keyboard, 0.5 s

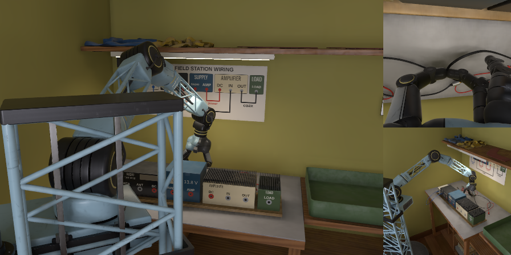R 21 581 1549, -13 99 10, -96 -15 23, 0, tips 0 -11 158, 30 95 176, 0 7 160, -30 95 176. Base. Camera 636, 0 24 97, 100 -1 0

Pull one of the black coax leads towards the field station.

> f19 s1 k3 q1 j3 z11 thumb 0 -37 19 index 0 24 -13 middle 0 49 28 ring 0 21 -13
